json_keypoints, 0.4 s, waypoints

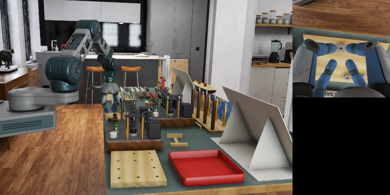R 529 186 74, 0 0 -100, 88 48 0, 36, tips 0 -28 157, 27 0 157, 0 27 157, -28 0 157. Base. Camera -113 -1197 470, 53 82 -21, 84 -54 2
{"arm": {"points": [529.4, 185.9, 194.1, 504.4, 172.9, 74.1, 553.7, 199.7, 74.1], "thumb": [0.0, -27.7, 157.4], "index": [27.4, 0.0, 157.1], "middle": [0.0, 27.4, 157.1], "ring": [-27.7, 0.0, 157.4]}, "base": [0.0, 0.0, 0.000]}

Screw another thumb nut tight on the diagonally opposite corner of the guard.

{"arm": {"points": [530.0, 185.8, 150.2, 505.7, 172.2, 30.1, 555.1, 199.0, 30.2], "thumb": [0.0, -27.8, 157.4], "index": [27.3, 0.0, 157.1], "middle": [0.0, 27.5, 157.0], "ring": [-27.2, 0.0, 157.0]}}
